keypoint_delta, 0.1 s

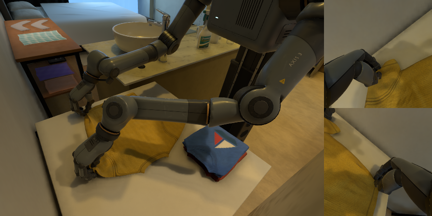R -297 478 529, 1 100 0, -78 1 -63, 0, tips 18 46 120, 25 60 124, 6 59 124, -13 57 121. L -186 478 276, -1 100 -1, 77 1 64, 0, tips 18 -46 119, 25 -60 124, 6 -59 123, -13 -57 121. Base. Camera 1274, 4 64 77, 100 -6 0

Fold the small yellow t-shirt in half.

R501505502502500502502501502t502515493i499486495m500494498r500499500 L502506501502500500502501500t502486494i499515495m500505499r500501500 B500500500
